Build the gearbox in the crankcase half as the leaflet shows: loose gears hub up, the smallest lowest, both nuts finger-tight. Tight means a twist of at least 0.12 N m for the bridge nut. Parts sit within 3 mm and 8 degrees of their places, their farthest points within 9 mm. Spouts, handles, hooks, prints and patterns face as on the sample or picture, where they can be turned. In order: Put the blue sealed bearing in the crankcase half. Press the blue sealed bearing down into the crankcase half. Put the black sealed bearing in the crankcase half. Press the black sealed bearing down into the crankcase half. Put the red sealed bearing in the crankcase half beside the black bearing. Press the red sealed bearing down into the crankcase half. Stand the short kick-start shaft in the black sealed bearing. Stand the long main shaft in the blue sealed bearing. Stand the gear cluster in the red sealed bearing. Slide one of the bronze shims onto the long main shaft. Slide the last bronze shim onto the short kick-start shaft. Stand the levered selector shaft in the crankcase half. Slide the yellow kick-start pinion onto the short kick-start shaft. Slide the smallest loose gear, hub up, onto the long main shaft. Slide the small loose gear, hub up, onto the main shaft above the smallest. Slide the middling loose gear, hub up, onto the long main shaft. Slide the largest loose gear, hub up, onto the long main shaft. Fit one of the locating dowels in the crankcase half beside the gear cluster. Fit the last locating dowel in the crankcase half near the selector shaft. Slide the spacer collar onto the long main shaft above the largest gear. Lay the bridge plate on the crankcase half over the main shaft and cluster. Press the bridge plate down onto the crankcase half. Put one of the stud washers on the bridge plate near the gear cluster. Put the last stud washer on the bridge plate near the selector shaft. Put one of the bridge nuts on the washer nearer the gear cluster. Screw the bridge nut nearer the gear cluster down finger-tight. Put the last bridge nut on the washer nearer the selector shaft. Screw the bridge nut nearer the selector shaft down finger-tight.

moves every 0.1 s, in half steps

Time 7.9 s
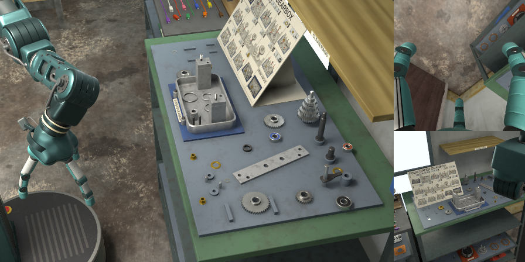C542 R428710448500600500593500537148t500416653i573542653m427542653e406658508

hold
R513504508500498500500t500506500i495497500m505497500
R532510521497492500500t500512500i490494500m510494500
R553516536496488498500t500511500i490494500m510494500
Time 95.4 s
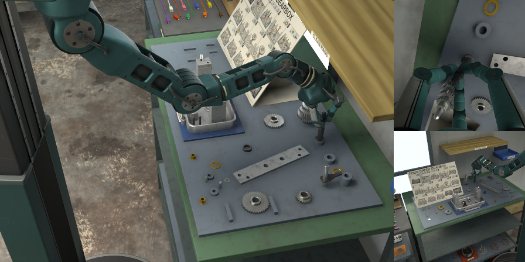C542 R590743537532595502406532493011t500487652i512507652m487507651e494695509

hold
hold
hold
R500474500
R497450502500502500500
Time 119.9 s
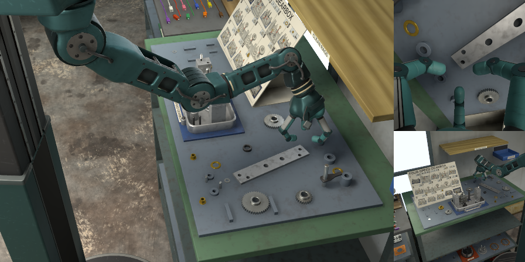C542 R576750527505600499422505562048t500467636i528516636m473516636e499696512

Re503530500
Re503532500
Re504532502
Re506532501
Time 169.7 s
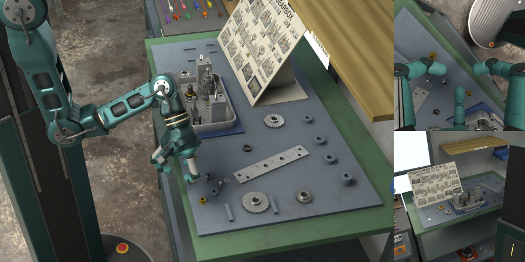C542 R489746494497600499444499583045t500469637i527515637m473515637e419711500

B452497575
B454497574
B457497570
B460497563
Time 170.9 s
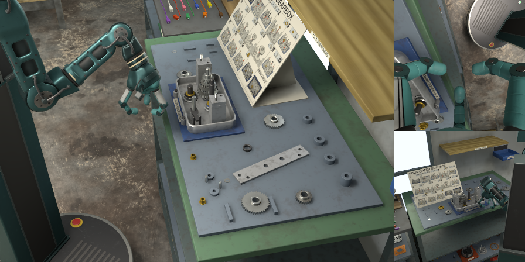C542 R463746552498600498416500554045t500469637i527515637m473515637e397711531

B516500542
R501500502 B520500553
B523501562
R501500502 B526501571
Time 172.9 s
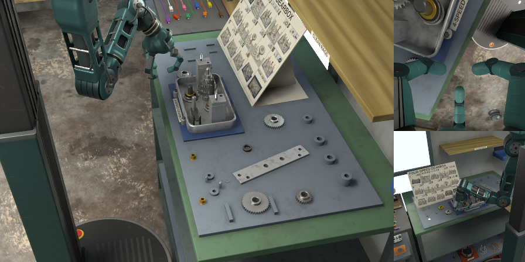C542 R471746600500600497401499489045t500469637i527515637m473515637e432711541

R510500520500502500500 B500500500
R519500540500504500500
R531500554500506500500
R541500564502508499500
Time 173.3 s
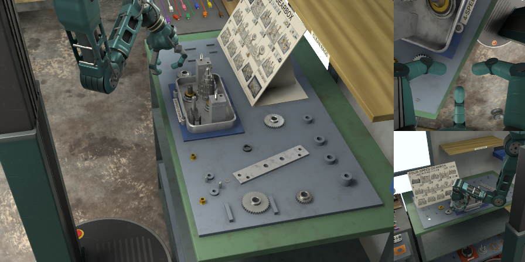C542 R475746607500600497400499492045t500469637i527515637m473515637e435710549

R555500566502512499500
R569500561502514499500
R579500559503514500500
R580500553503514500500
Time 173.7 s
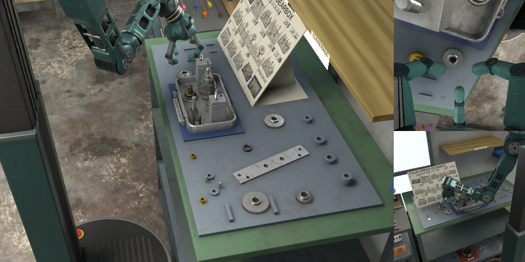C542 R487746619499600498400499500045t500469637i527515637m473515637e444704565

R578506550503514498500
R574516548503512498500
R563530539502510499500
R545542529502508499500
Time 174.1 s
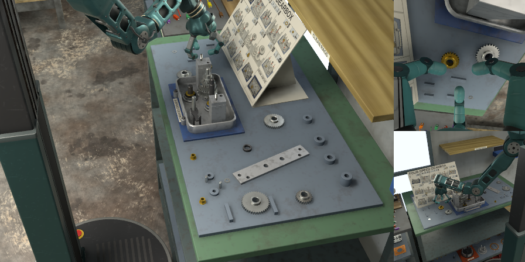C542 R505750631499600499401499511045t500469637i527515637m473515637e455696577

R526544516502506499500
R509536506
R503520500
hold
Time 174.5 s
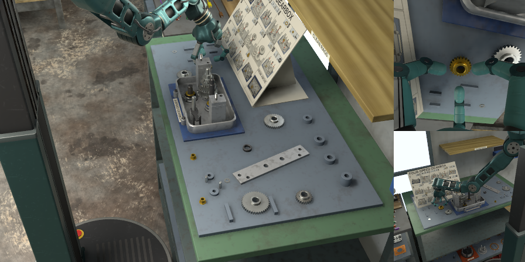C542 R509757634499600500401499514045t500469637i527515637m473515637e458693580

R499500498
hold
hold
hold
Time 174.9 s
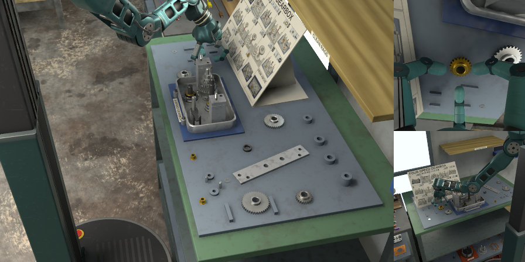C542 R509757633500600500401500514045t500469637i527515637m473515637e457693580

R497514500499502498500t500504500i495497500m505497500
R494526499
R496528501t500503500
R498522501t500505500i495497500m505497500
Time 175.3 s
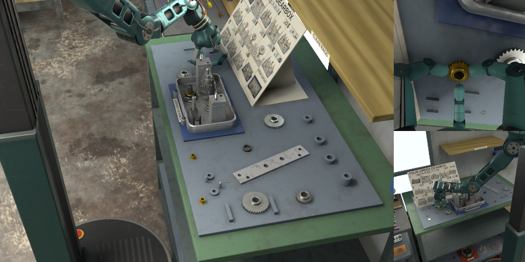C542 R508762633500600499401500515036t500472636i522513637m478513637e457692580

R500514500i495497500m505497500
R500506500t500504500i495497500m505497500
R500502500t500503500i495497500m500500499
Rt500504500i495497500m499501500
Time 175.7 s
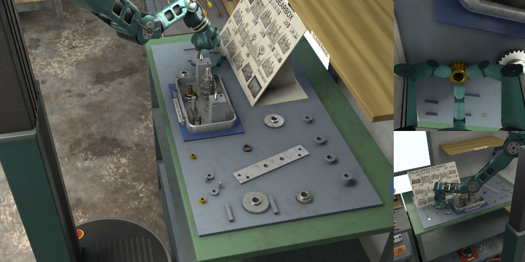C542 R508764633500600499401500515026t500477637i517510637m482510637e457692581

Rt500504500i500500499
Rt500502498i497498497m505497498
Rt500506495i491495493m511493493
Rt500509492i484491488m517490488
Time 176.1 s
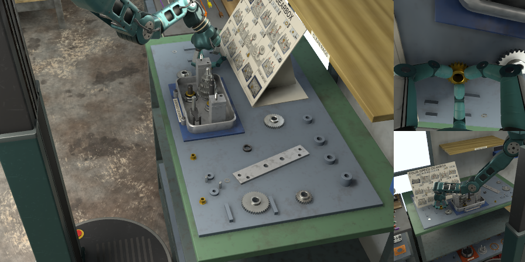C542 R508764633500600499401500515022t500479635i515509635m483510636e457692581

Rt500507495i488493492m512493492
Ri489494493
R500496500502500499500t500506496
R500482500505500496500
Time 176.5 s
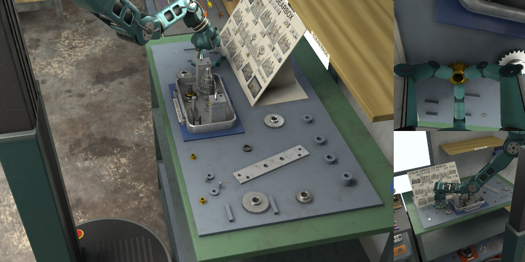C542 R508764633501600500401501515022t500479635i515509636m483510636e457692580

R500462500510502493500
R498440497513506491500
R494424492516510488500t500507496i488493492m513493492
R491412487516514488500t500508495i487492491m514492490
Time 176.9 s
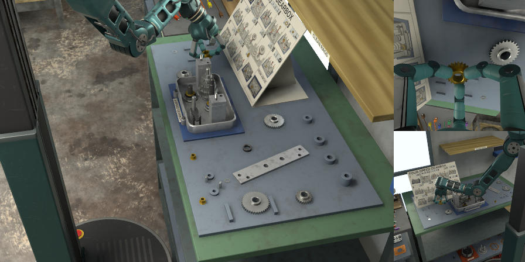C542 R507749633509599511402507520022t500479635i515509636m483510636e453698574

R487408482514516492500t500510494i486491489m516491489
R480408472514518495500i485491489m516491488
R472418461510518497500
R459442443507520500500
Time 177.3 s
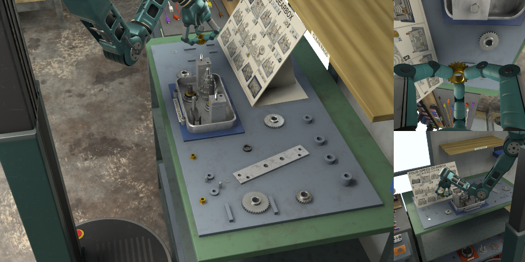C542 R502730626515597519406508534022t500479635i515509636m483510636e449702569

R448468429506522501500
R449486416502522503500
R458496412499520506500
R478502408495520506500
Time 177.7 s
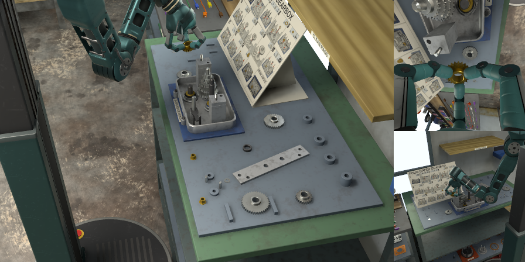C542 R492728607516597518413505549022t500479635i515509636m483510636e442707558

R496506406491522509500
R511526413488520511500
R517548428487516512500
R516562454486514515500
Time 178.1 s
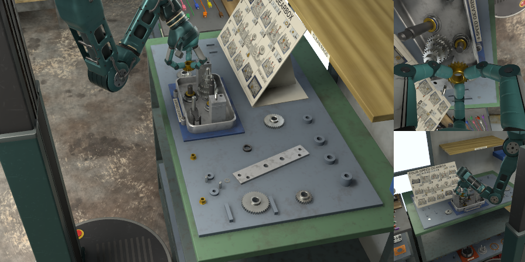C542 R494735590509599508420502560022t500479635i515509636m483510636e440709549

R511566477486510515500
R504556492489506513500
R502542499490504510500
R501522502
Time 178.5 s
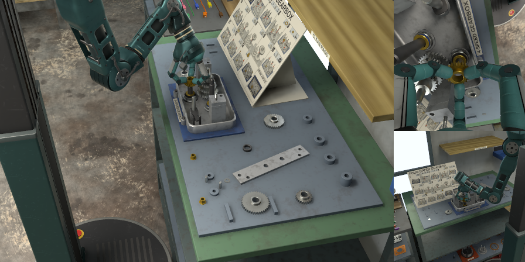C542 R495746588500600500423500564022t500479635i515509636m483510636e442709549

R500506500
hold
hold
Ri485490488m517490487
hold
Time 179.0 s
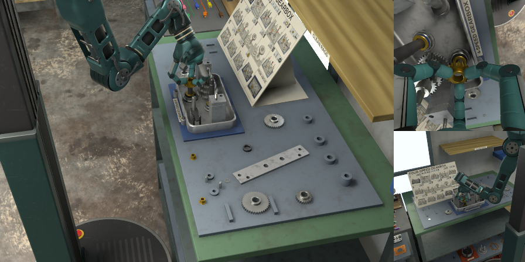C542 R495746588501600500423501563022t500479635i515509636m483510636e442709550

R498502501i485490488
R496504501i485490488
R496508501i485490488
R497512500i485490488
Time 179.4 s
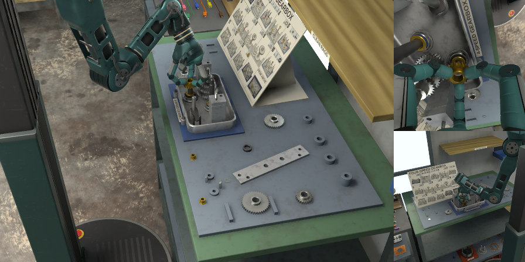C542 R494748588501600500423501563022t500479635i515509636m483510636e442709549

R500516500i485490488
R500520500i485490488
R500522500i485490489
R500522500i486490489
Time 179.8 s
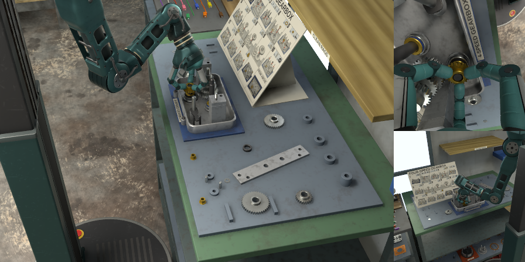C542 R494752588500600500423500564022t500479635i515509636m483510636e441709548

R500518500i486490489
R500510500i486490488
R500504500i486490488
Ri486490488
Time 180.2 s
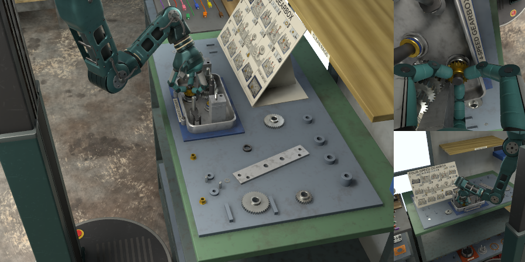C542 R494755588501600500423501563022t500479635i515509636m483510636e441709548

Ri486490488
Ri486490488
Ri486490488
R500500500t500505497i492494495m509495494
R500502500t500501500i499500500m501500500
Rt500499500i501500500m499500500
R500502500t500498500i502501500m498501500
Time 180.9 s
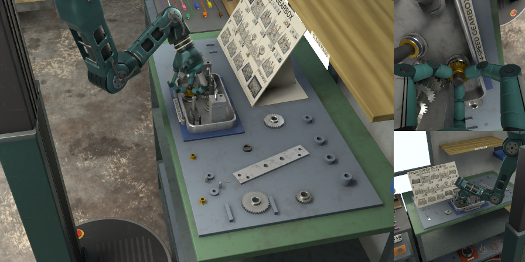C542 R494755588501600500423501563025t500478636i516509636m481511636e440709548

Rt500497500m498501500
R500498500i502501500
R500490500t500498500m499501500
R500480500t500501500i503502500
R500480500t500501500
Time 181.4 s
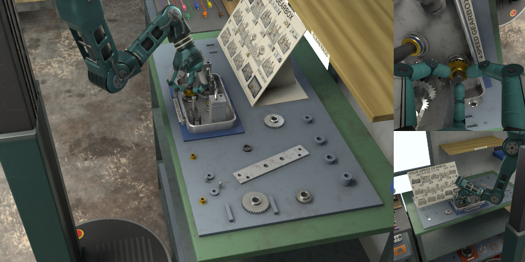C542 R494753588501600500423501563029t500476636i518510636m480512636e441709548

hold
Rt500500501
Ri501501500
hold
R500488500t500495500i505503500m495503500
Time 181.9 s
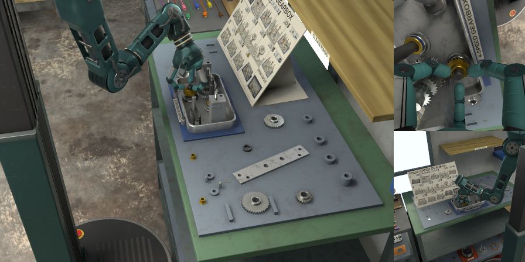C542 R494752588501600500423501563030t500476637i520512636m480512636e441709548

R500468500t500493500i507504500m493504500
R500448497502500499500
R501432492505500494500
R505430469507500490500
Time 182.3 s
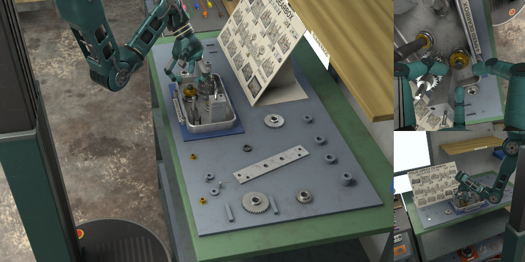C542 R495741587503600502423501563045t500470637i527515636m473515636e442709549

R510442436508500487500
R514462411507498485500
R516482399502498486500
R518494396499498486500
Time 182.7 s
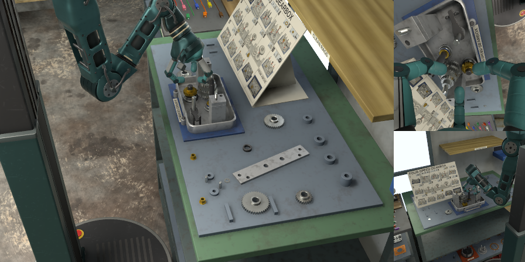C542 R498732570513599507422506563046t500469637i527516636m473516636e435711539

R521498396498498487500
R525500401495498489500
R531500403490498490500
R540502405489498491500
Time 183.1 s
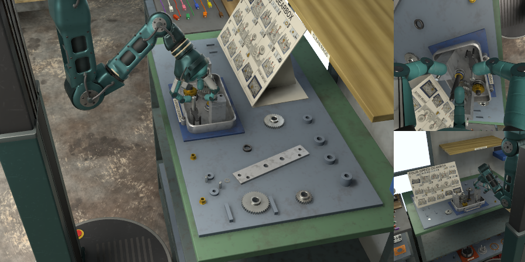C542 R503732550520598505422513561046t500469637i527516636m473516636e426711532

R548502409491498494500
R556502410492498496500
R562500415490498497500
R570500420492498499500
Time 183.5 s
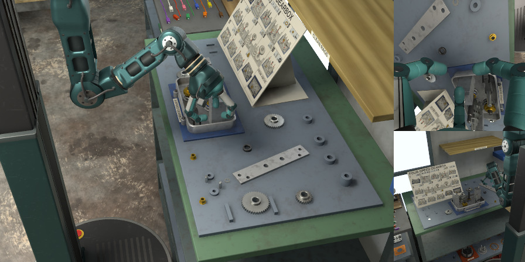C542 R515732527524597499422520559046t500469637i527516636m473516636e430711534

R575500426493498500500
R579500428494498502500
R581500431495498504500
R584500435496498505500
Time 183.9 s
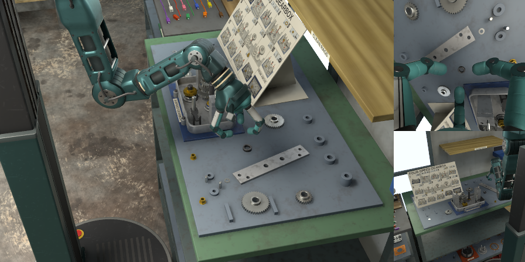C542 R530732513523597496420521557046t500469637i527516636m473516636e447709532

R585498436497498507500
R586498438500498507500
R587500440500498507500
R587502440500498510500
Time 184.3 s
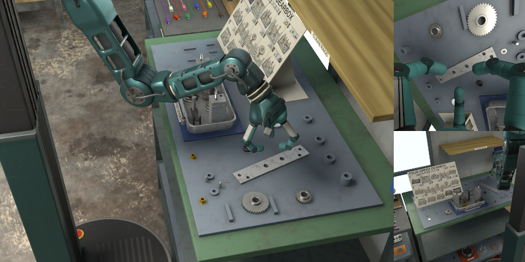C542 R548732499517598495418517555046t500469637i527516636m473516636e468702525

R587508440501498512500
R580520447504498512500
R566534458504498512500
R545542470503498510500
